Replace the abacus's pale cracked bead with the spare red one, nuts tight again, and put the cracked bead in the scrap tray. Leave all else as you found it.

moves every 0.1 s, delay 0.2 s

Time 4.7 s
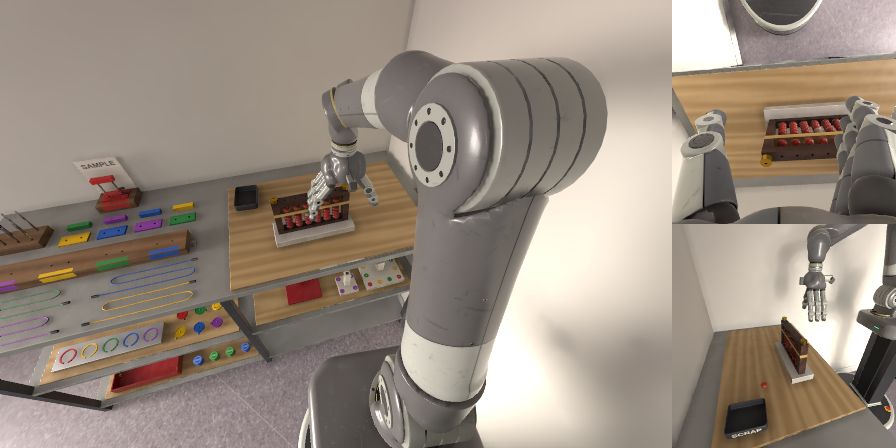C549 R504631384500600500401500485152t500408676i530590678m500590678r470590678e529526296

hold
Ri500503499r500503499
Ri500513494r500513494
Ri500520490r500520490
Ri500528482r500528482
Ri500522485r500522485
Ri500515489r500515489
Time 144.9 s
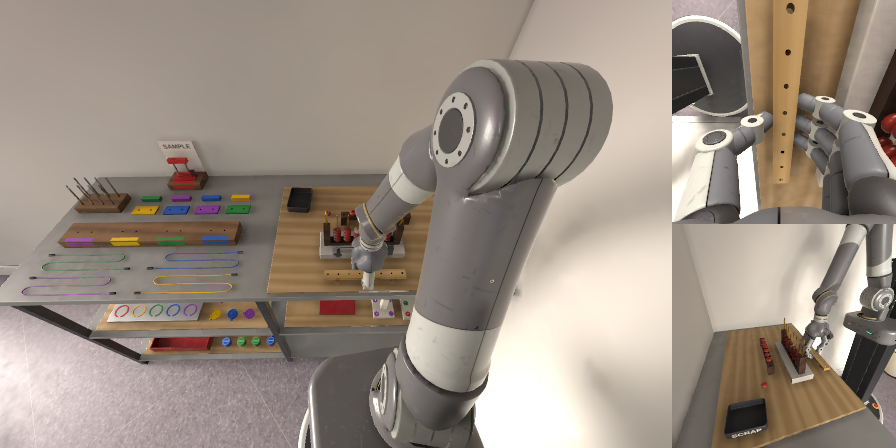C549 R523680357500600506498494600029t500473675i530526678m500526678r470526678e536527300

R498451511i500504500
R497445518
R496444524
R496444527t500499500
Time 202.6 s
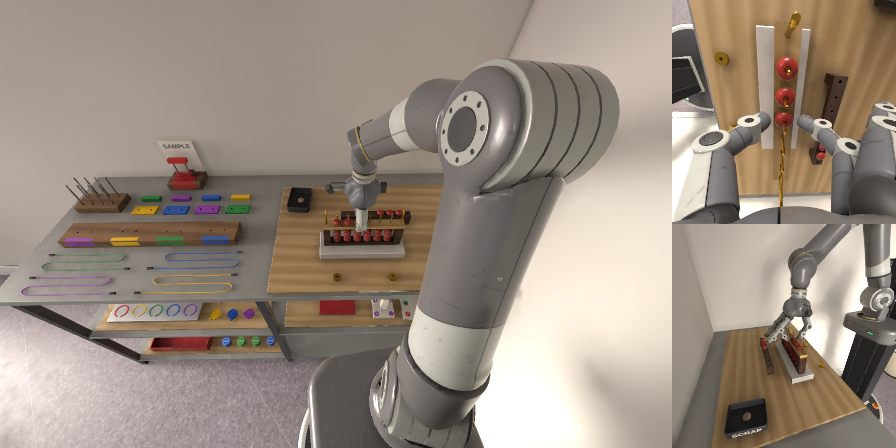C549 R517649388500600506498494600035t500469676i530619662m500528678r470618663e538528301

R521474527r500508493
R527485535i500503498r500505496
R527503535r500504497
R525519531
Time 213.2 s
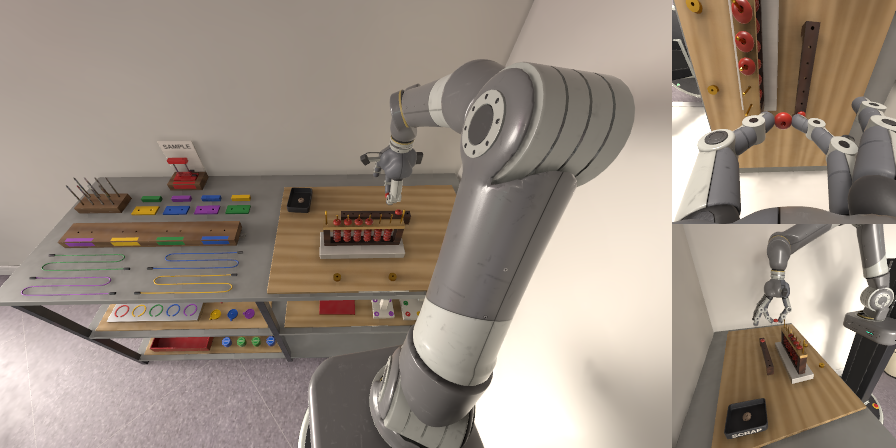C549 R538638394500600506498494600021t500475676i530595676m500520678r470596676e543528301

R495505490
R498502497
hold
hold
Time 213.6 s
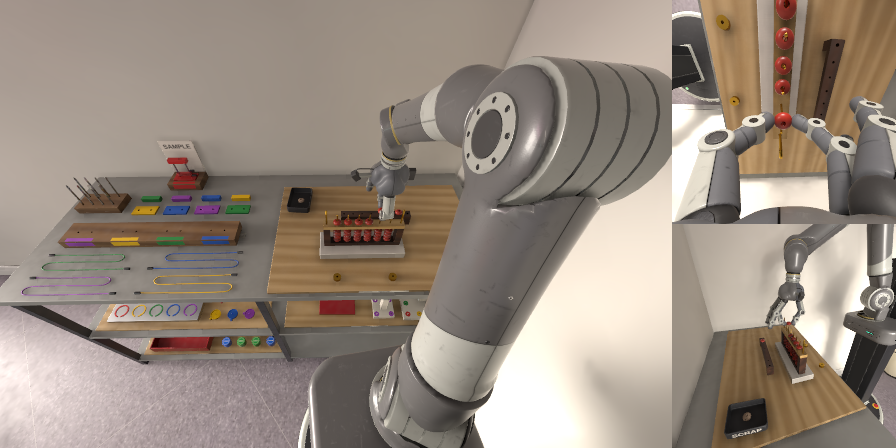C549 R534640388500600506498494600021t500475676i530594676m500520678r470595676e541526296

hold
R501504501
R502507501
R501508501
R500508500
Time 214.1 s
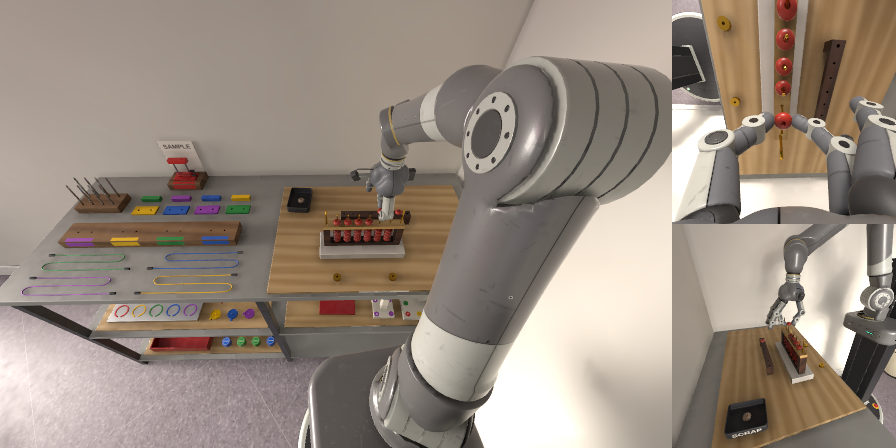C549 R535641388500600506498494600021t500475676i530594676m500520678r470595676e541527297

R500512500
R500516500
R500518500
R500517500t500506498m500491497
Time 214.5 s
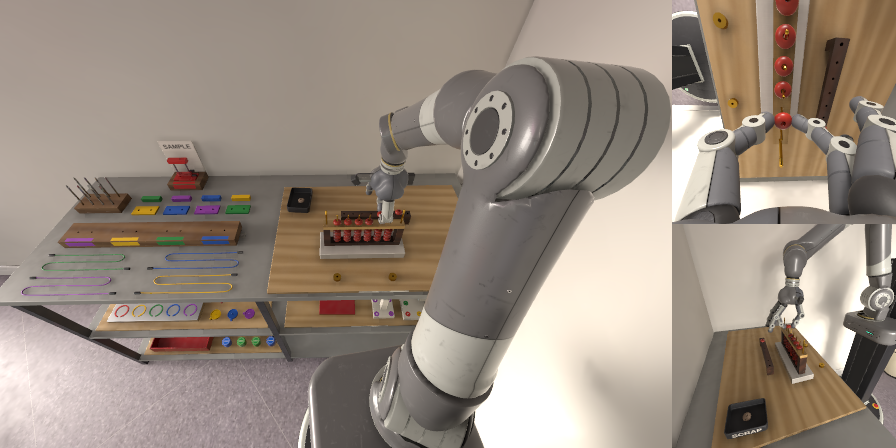C549 R535646389500600505498495600021t500475676i530594676m500520678r470595676e542528300

R500511500t500502499m500497499
Rt500499500m500501500
Rt500498500m500502500
Rt500497500m500503500
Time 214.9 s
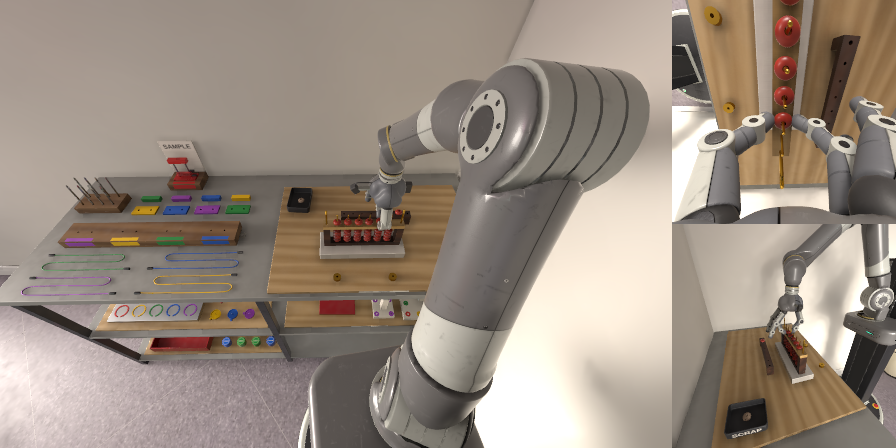C549 R535652388500600506498494600023t500474676i530594676m500521678r470595676e543529302

Rt500496500m500504500
Rt500494500i500515492m500507500r500514492
Rt500497500i500517491r500520488
Ri500517490r500521487
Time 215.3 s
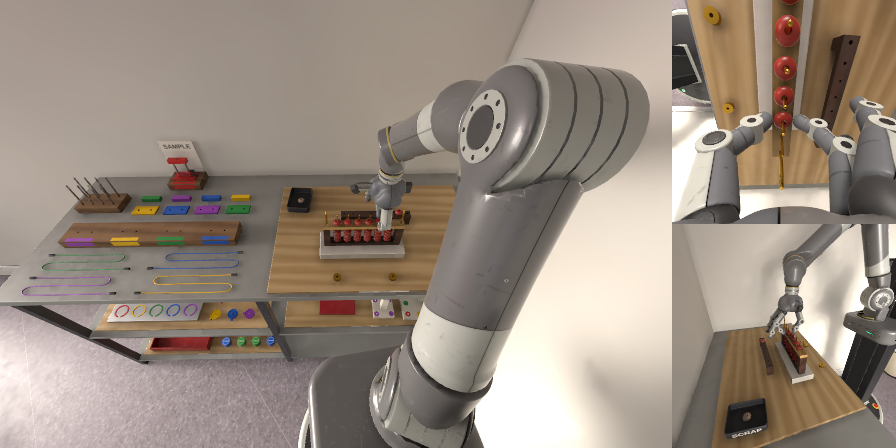C549 R535652388500600506498494600029t500471676i530595676m500524678r470595676e543529302

Ri500516489r500515489
R500492500i500514489r500511492
R501480500r500508494
R505468506i500506495r500505496
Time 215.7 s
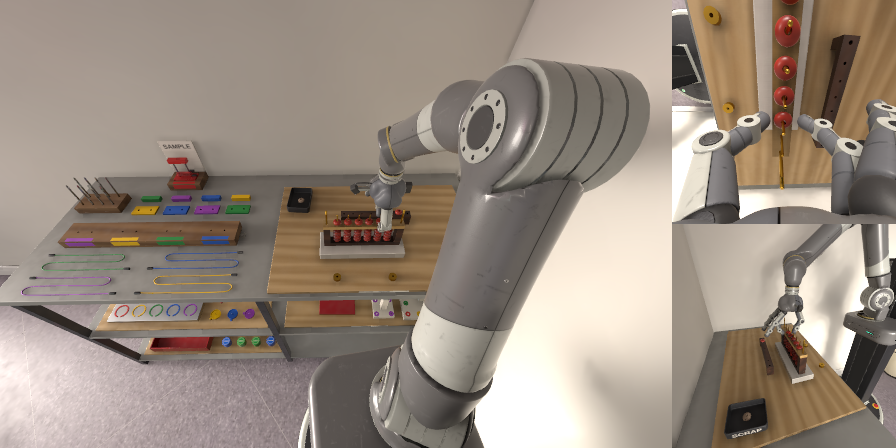C549 R535652388500600506498494600037t500469676i530616664m500529678r470618662e542528302

R511460515
R521466528
R530479538r500503497e517512524
R533497542
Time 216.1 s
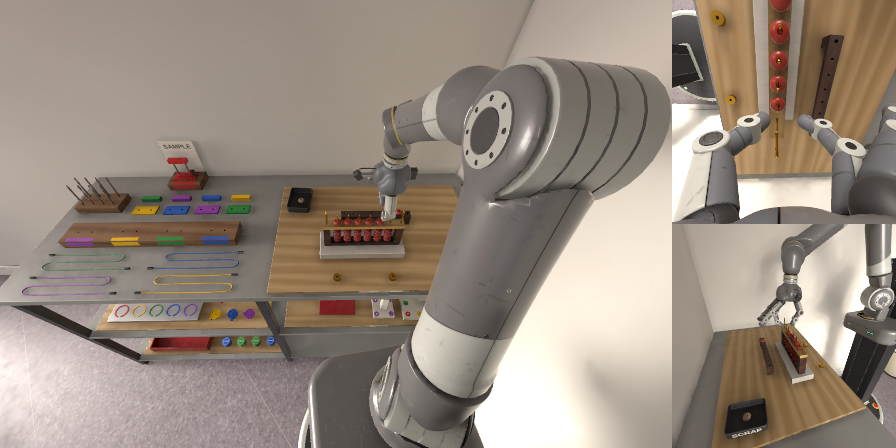C549 R540635395500600506498494600037t500469676i530625657m500529678r470622660e543528300

R532511541
R524528532
R517544523
R514553517
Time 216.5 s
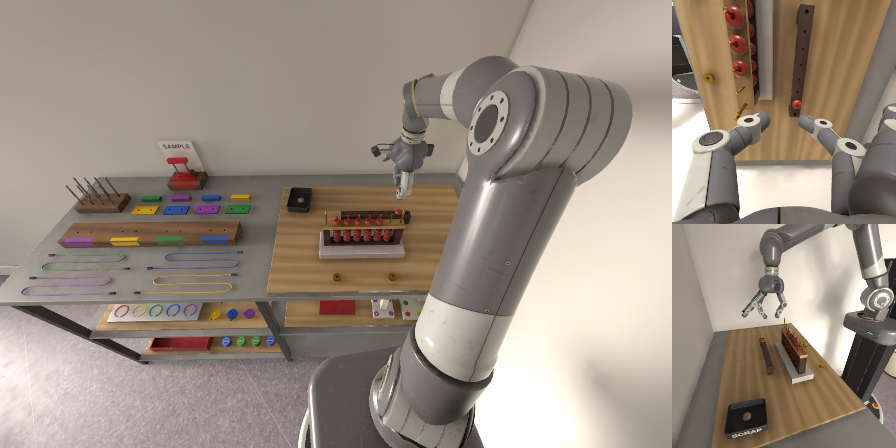C549 R552637411499600505499495600037t500469676i530625657m500529678r470622659e551536315

R511554514
R507545510
R504532505
R502517501
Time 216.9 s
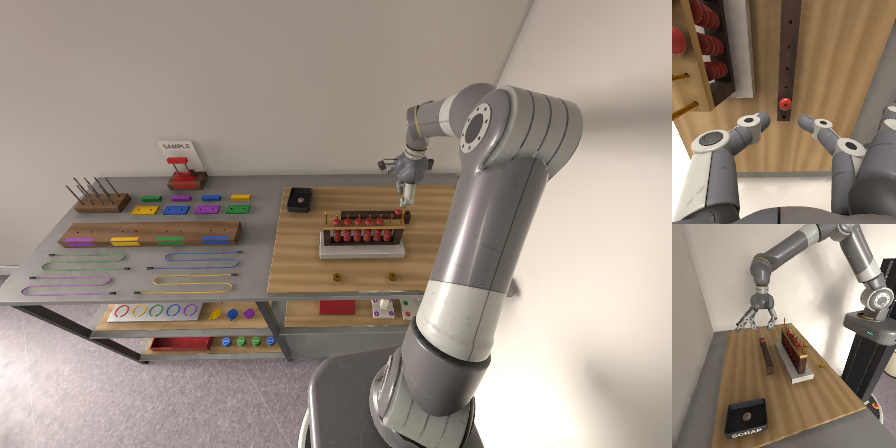C549 R557659418499600505498495600037t500469676i530625657m500529678r470622659e556546327

R501506500
hold
hold
hold
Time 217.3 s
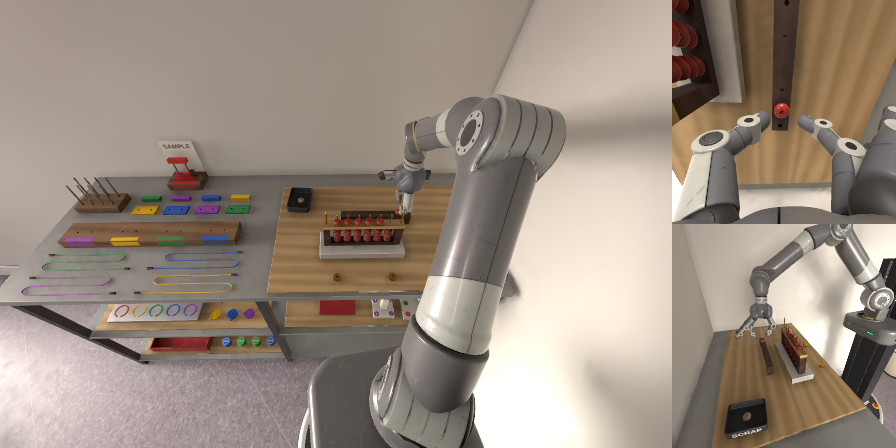C549 R558665419500600506498494600037t500469676i530625657m500529678r470622659e556548329

R499508499
R499515498
R499518499
R500515500t500504500m500496500r500502498
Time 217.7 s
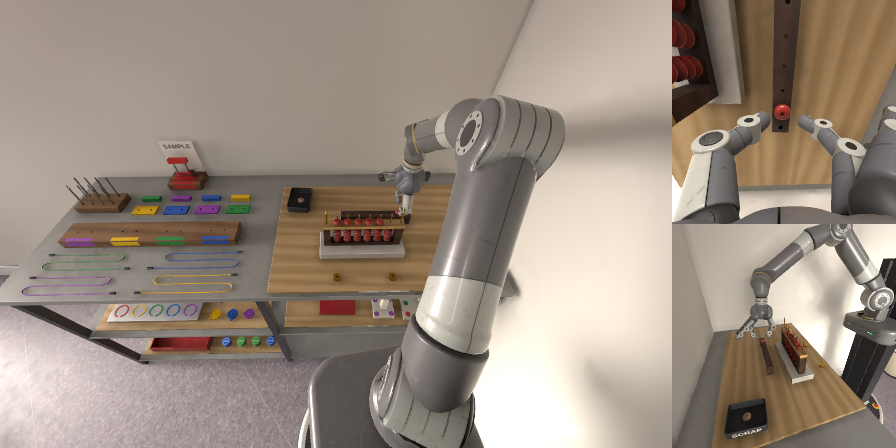C549 R558669418500600506498494600037t500469676i530625657m500529678r470622659e557548330

R500509500t500505500m500490500
R500503500t500505500m500495500
Rt500505500m500495500r500503497
Rt500505500m500496500
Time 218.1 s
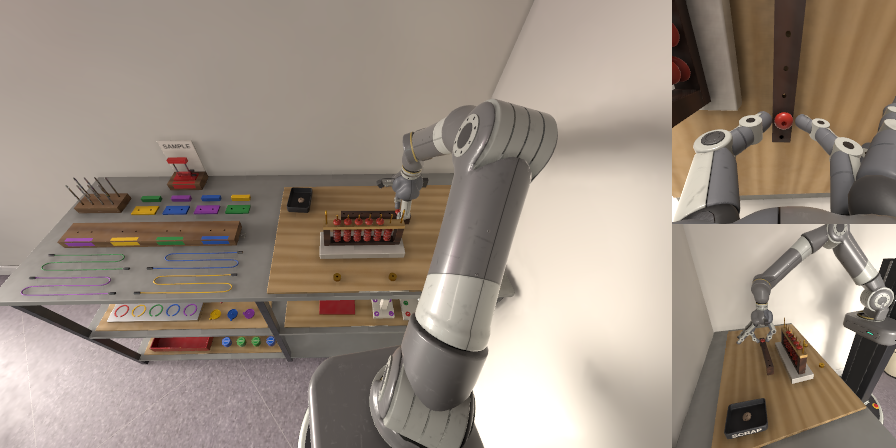C549 R558673418500600506498494600027t500473676i530625657m500523678r470621660e557550332

R500500500t500505500
Rt500502499i500499501m500496498r500503497
Rt500504498i500495504m500491496r500500499
Rt500507497i500493506m500487495r500496503
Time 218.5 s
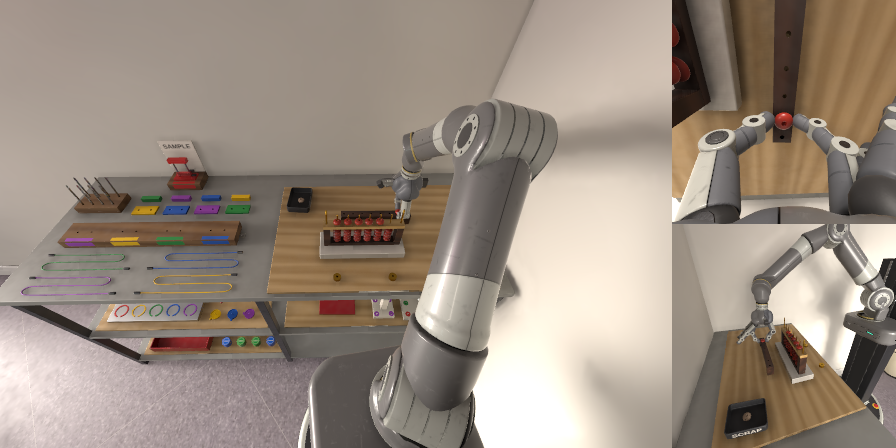C549 R558673418500600506498494600023t500475676i530624657m500522679r470621660e557550332

R500498500i500493506m500489496r500493505
R500490500i500492506m500489497r500494504
R499479499i500492506r500496502
R497465493i500492506
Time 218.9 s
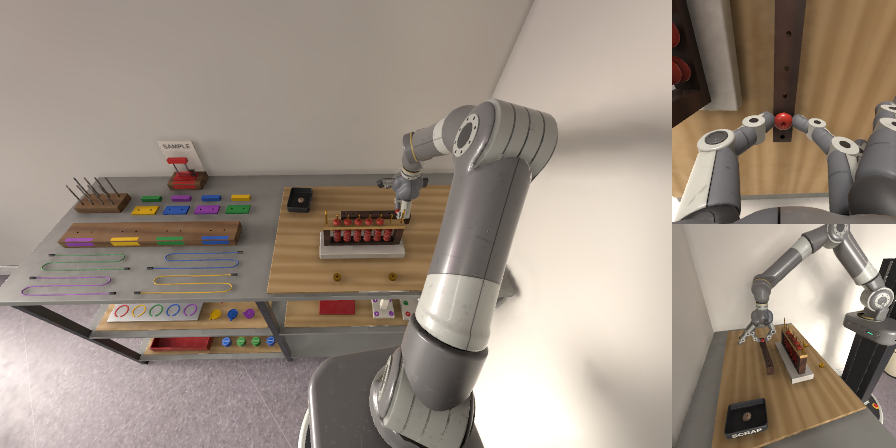C549 R558671418500600506498494600021t500476676i530617664m500521678r470609669e557549331

R494454487i500492505r500502499e495477474
R491448482i500492505m500489496e493475469
R491447480
R489448480i500493504
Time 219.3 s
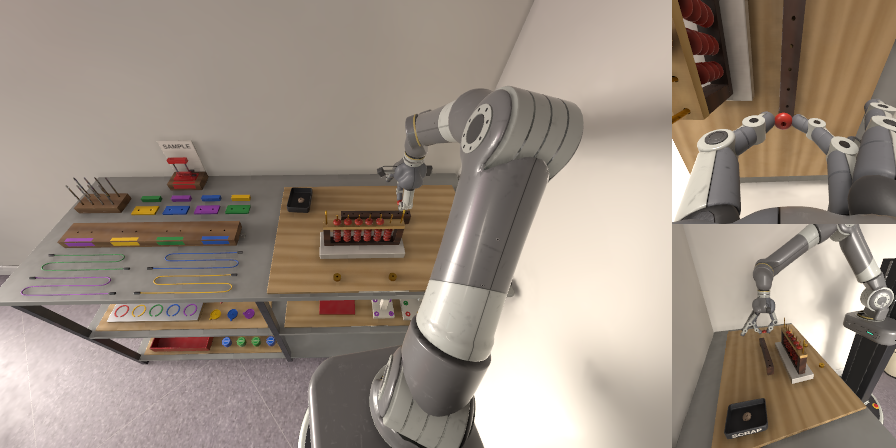C549 R555649412500600507498493600021t500476676i530606671m500520678r470607671e554540320

R489451479
R488465476
R486483472
R484504468i500498501
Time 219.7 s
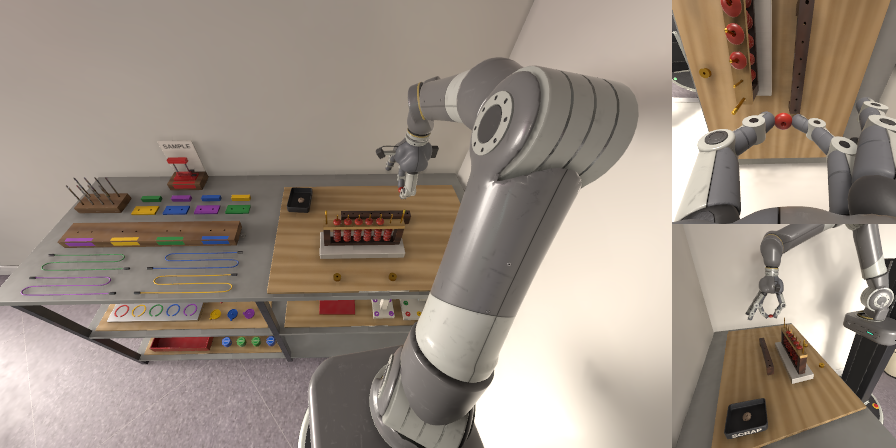C549 R551632404500600507498493600021t500476676i530600674m500520678r470608670e548531306

R483520467
R487523474
R492517483
R496509492
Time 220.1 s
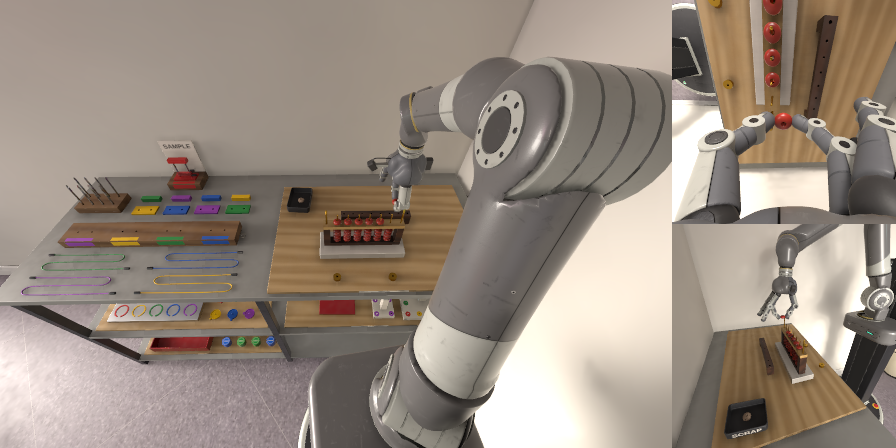C549 R544639390500600506498494600021t500476676i530599675m500520678r470608670e544527297

hold
hold
hold
R501500500
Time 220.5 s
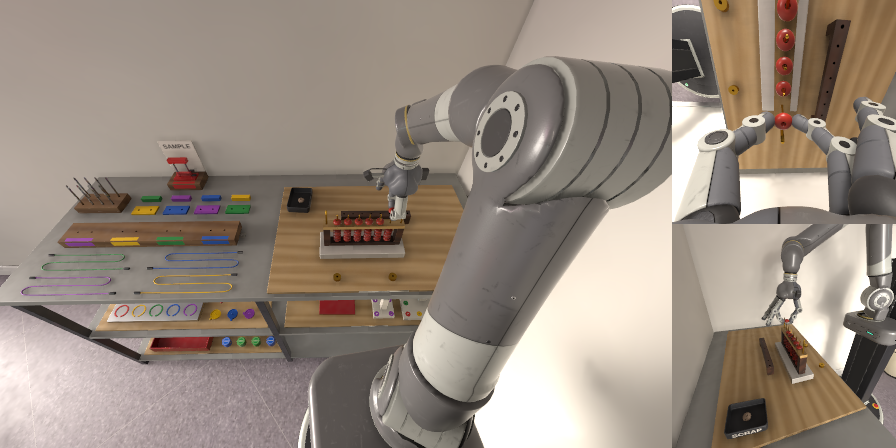C549 R543640388500600506498494600021t500476676i530599675m500520678r470608670e543526296

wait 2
R500503500
R500507500
R500509500
R500509500
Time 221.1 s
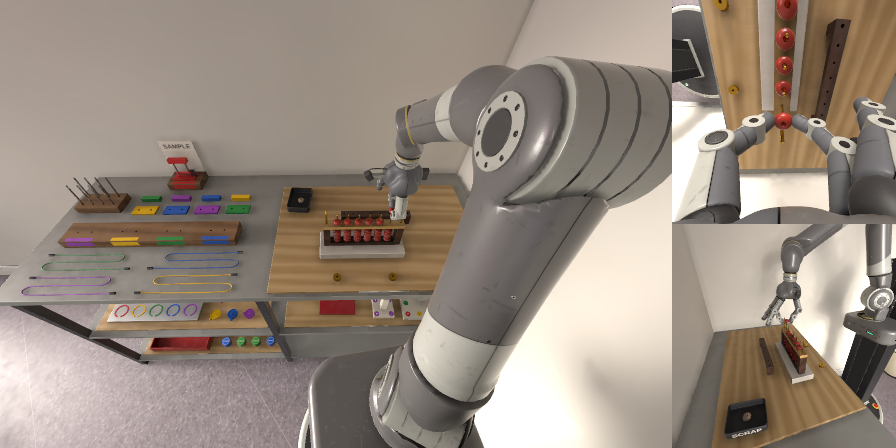C549 R543641388500600506498494600021t500476676i530599675m500520678r470608670e543527297

R500511500
R500515500
R500518500
R500517500t500506498i500499500m500492497
